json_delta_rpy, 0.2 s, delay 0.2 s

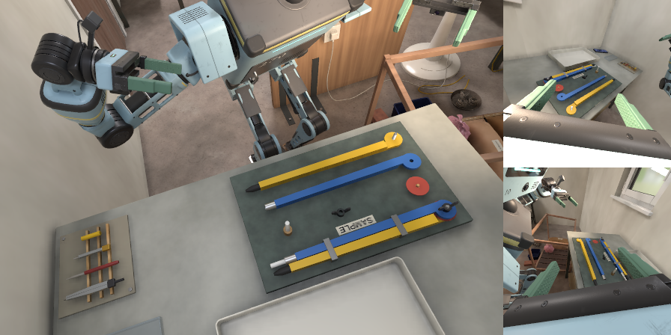R 331 -381 307, 49 83 -29, 84 -34 43, 110. L 472 135 260, 48 -82 -32, -86 -51 1, 110. Base. Camera 847 -418 727, -51 15 -85, 47 88 -12

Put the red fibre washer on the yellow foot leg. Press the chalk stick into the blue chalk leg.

{"base": {"forward": 6.6, "left": 12.9, "turn_left": -5.5}}
